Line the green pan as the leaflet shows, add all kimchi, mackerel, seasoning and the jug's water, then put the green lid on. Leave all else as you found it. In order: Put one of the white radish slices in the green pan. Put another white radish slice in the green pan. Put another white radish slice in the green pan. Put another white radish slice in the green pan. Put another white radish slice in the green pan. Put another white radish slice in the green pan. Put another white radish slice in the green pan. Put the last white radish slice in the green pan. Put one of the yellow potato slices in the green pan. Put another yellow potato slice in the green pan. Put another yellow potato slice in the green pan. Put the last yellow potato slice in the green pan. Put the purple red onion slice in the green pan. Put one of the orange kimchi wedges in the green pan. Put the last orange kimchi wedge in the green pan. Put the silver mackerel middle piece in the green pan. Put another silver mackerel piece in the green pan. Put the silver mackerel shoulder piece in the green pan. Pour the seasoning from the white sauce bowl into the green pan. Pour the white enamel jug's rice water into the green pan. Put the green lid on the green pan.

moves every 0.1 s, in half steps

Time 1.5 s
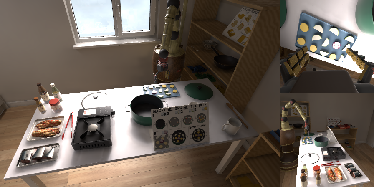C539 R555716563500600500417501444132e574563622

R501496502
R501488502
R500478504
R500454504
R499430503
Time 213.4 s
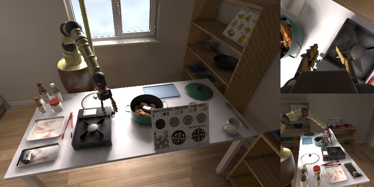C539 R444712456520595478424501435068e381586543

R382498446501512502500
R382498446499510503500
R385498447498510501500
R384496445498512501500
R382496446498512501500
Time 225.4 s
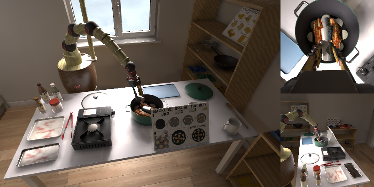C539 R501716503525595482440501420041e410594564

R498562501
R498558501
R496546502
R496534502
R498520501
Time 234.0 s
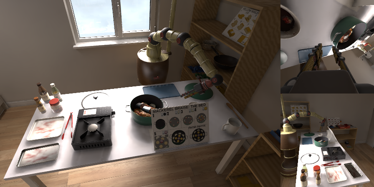C539 R596705493439574529425457450038e589614559

B500556500
B500553500
B500550500
B500547500
B500543500
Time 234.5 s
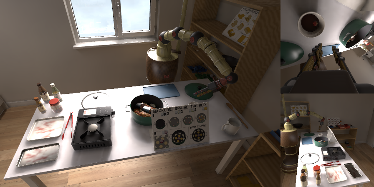C539 R623705498439574529425457450038e617614564

B500540500
B500537500
B500533500
B500529500
B500525500
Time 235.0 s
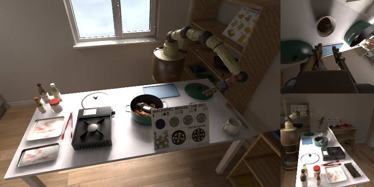C539 R641705501439574529425457450038e636614568

B500521500
B500517500
B500513499
B500509499
B500505500
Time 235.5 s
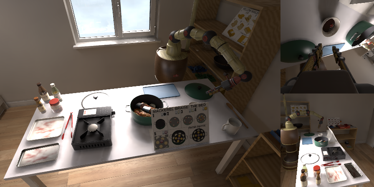C539 R648705502439574529424457450038e644614569

hold
hold
hold
R496514502
R494536501
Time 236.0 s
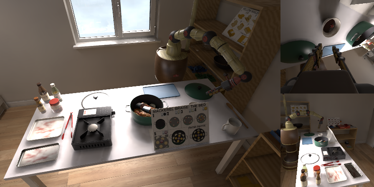C539 R648706502439574529424457450038e645614569

R490564498
R487576497499500498500
R488568499
R491544500
R494520501
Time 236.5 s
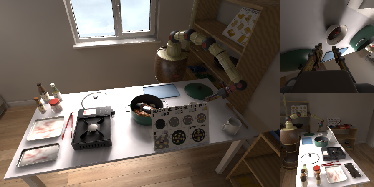C539 R646724501439574529424458450038e644626566

hold
hold
hold
R493504504
R488514504
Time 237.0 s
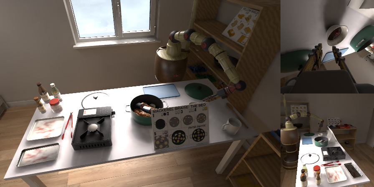C539 R646725501440574529424458451038e644626566

R479528504
R473538505
R469546505
R469546505
R473538505
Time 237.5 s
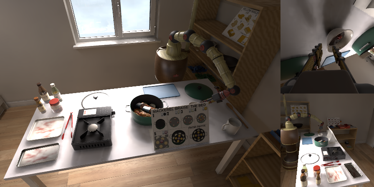C539 R639737502440574529424458451038e642631564

R479528504
R486516503
R490510503
R495502503
hold
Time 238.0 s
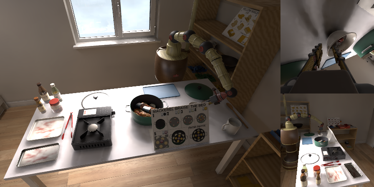C539 R636742502440574529424458451038e640633563

hold
R496496502499500498462
hold
hold
hold
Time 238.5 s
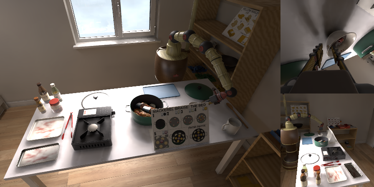C539 R636742502440575529424458451030e640633563

hold
hold
hold
hold
hold
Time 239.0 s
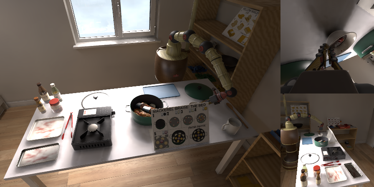C539 R636742502440575529424458451004e640633563

hold
hold
hold
hold
hold
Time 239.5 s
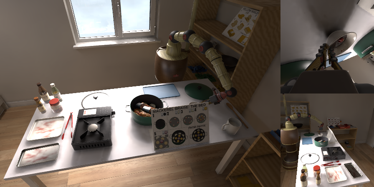C539 R636742502440575529424458451004e640633563

hold
R499496503
R500496504
hold
hold
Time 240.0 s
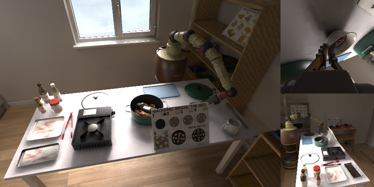C539 R636742502440575529424458451004e640633564

hold
hold
hold
hold
hold
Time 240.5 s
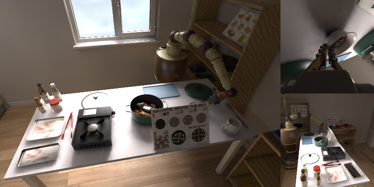C539 R636742502440575529424458451004e640633564

hold
R498490501501498502500
R496482502
R491468500
R481458498498502501500
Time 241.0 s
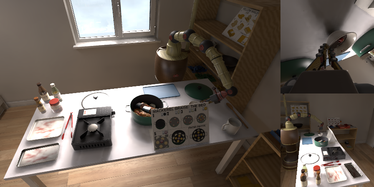C539 R635738502440574529424458450004e640630564

R465452498500506500500
R448450495501508502500
R433452492501510502500
R426454491499510503500
R423454490498510501500
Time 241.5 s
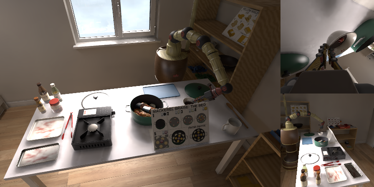C539 R619726500442574534421458456004e631621562

R421454491498510501500
R423454490501510502500
R423456490501510502500
R421456491499510503500
R419456492499510503500
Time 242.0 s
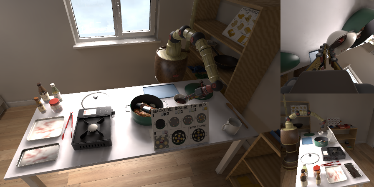C539 R598716497446574539417458464004e618613561

R421460491500510500500
R423466490500510500500
R419474492498508496500
R418480493498508492500
R415482492496510484500
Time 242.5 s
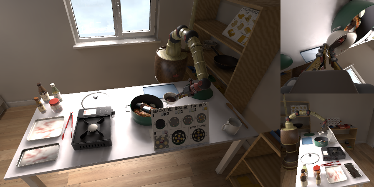C539 R579709494452577543412462471004e604610560

R413486493494510480500
R418486493492510480500
R427486495493508481500
R448488495495504487500
R469492500496502493500
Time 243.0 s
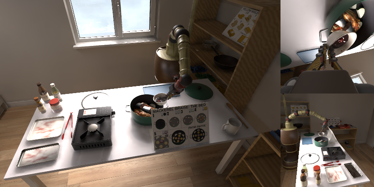C539 R559707492471586542404478480004e586607561

R489492501
hold
R502494504
hold
R499496503500502500500
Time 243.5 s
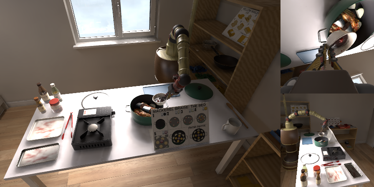C539 R557707492472587542404479481004e585606561

hold
R502494504
hold
hold
hold
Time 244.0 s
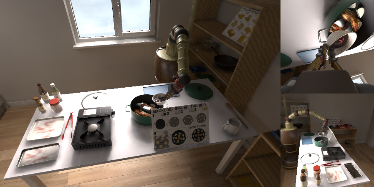C539 R557707492473587542404479481004e585606561

hold
hold
hold
hold
hold
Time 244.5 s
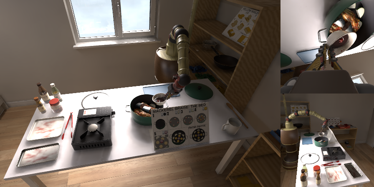C539 R557707492473587542404479481004e585606561

hold
R501492502498500496500
R497490504497500490500
R493486504495502482500
R489482506492502475500
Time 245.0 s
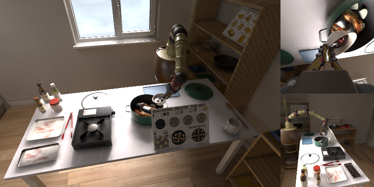C539 R556706492483590540402489482004e582605562

R485480506489502470500
R484480508490500467500
R484482508492500471500
R486484507492500472500
R488486508493500477500
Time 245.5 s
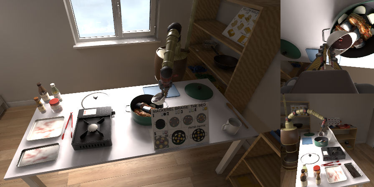C539 R551702493510594532403516482004e571599567

R487488509493500479500
R486486507493500479500
R484486508493500479500
R484486508494500480500
R484486508494500480500
